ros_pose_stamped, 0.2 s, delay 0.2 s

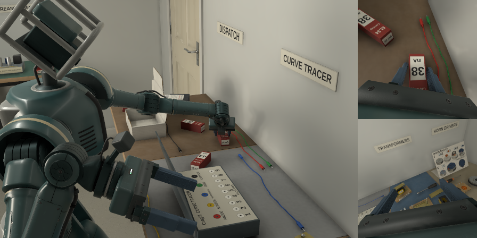R 407 -445 405, 93 0 -36, 0 -100 1, 110. L 523 649 29, 6 64 -76, 100 -10 0, 47. Base. Camera 431 -998 785, -6 92 -38, 100 5 -3
right_pose: {position: {x: 0.4074, y: -0.4453, z: 0.4047}, orientation: {x: 0.824, y: 0.003, z: 0.567, w: 0.001}}
right_gripper: {position: 0.1100}
left_pose: {position: {x: 0.5232, y: 0.6493, z: 0.0292}, orientation: {x: -0.697, y: -0.630, z: -0.254, w: 0.231}}
left_gripper: {position: 0.0472}
base: {forward: 0.0000, left: 0.0000, turn_left: 0.000}

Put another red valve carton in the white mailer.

right_pose: {position: {x: 0.4074, y: -0.4454, z: 0.4048}, orientation: {x: 0.824, y: 0.003, z: 0.567, w: 0.001}}
left_pose: {position: {x: 0.5242, y: 0.6494, z: 0.0456}, orientation: {x: -0.697, y: -0.630, z: -0.253, w: 0.231}}
left_gripper: {position: 0.0354}
